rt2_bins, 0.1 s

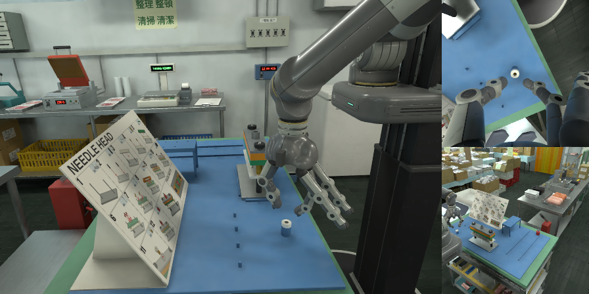R 395 336 98, 0 0 -100, -82 57 0, 31, tips 0 -28 176, 30 122 159, 0 26 178, -30 125 157. Base. Camera 541 902 458, 1 -94 -35, -100 0 -3

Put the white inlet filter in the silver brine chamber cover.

0 128 128 125 128 128 128 204 128 128 128 128 128 128 128 128 128 128 128 128 128 128 128
